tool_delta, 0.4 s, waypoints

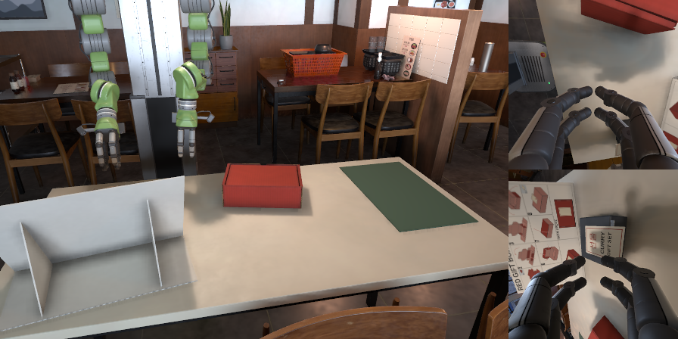R -449 470 1012, 18 70 -70, -18 72 67, 22, tips 19 -19 147, 18 19 146, -18 18 146, -18 -19 146. L -235 488 1137, -8 99 -14, 14 -13 -98, 3, tips 19 10 147, 18 -9 146, -18 -10 146, -18 10 146. Base. Camera 622, 0 44 90, 100 1 0

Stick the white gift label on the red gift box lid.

R515533510528502500501t500500500i500499501m500500500r500500500 L503500500500500500501t500500500i500500500m500500500r500500500 B500500500
